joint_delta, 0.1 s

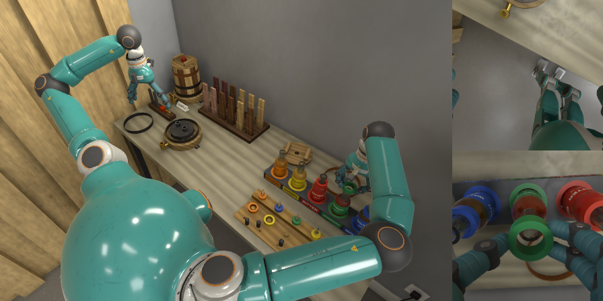R joints 94 61 -68 72 95 -95 -58, 574 -289 1009, 0 1 -100, 0 100 1, 32, tips 0 -23 145, 12 26 146, -12 25 146. L joints 123 111 -79 116 -60 110 -29, 306 399 1173, 0 0 -100, 42 -91 0, 126, tips 0 75 145, 12 -74 147, -12 -74 147. Torso joints 467. Base. Camera -46 -370 1726, 47 51 -72, 70 -72 -5

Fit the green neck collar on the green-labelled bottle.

R499501492503502509501485t500516495i500486496m500486496 B500500500
